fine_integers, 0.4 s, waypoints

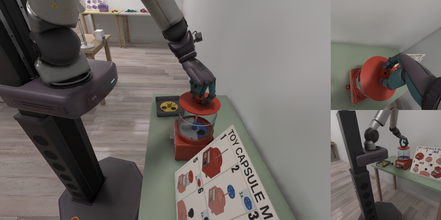R 479 95 988, 2 1 -100, 88 -48 1, 26, tips 15 26 124, 24 67 125, 6 67 125, -11 43 56, -22 42 51. Base. Camera 454 -388 1293, -15 77 -61, 98 22 3
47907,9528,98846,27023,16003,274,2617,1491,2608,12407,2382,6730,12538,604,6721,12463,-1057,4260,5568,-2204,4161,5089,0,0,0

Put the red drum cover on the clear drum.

47932,9568,97715,27034,16011,308,1134,1680,4572,11820,2215,5546,12224,592,5855,12165,-1080,4287,5536,-2160,4158,5086,3,-5,0
